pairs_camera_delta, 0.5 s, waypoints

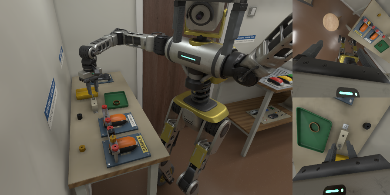R -285 -35 930, -2 86 50, -63 38 -68, 32. L 110 -114 356, -2 86 51, -63 -40 66, 110. Base. Camera 555, 1 -86 -51

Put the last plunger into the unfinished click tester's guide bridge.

R: position x=-21 y=-10 z=+37 rotation rx=+0.3 ry=+1.6 rz=+0.7 | L: position x=+0 y=+0 z=+0 | base forward=+0 left=+0 turn_left=+0.0
